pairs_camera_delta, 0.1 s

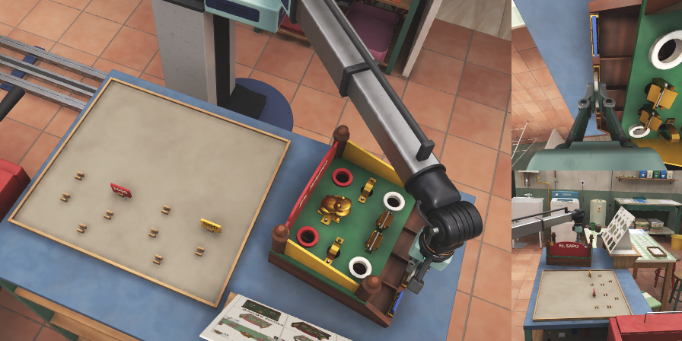R 345 210 1112, -4 50 86, -86 -45 23, 4. Base. Camera 1147, 4 -50 -86

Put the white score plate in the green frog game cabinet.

position x=+0 y=+3 z=+5 rotation rx=+0.0 ry=+0.0 rz=-0.1 grip=-4 | base forward=+0 left=+0 turn_left=+0.0
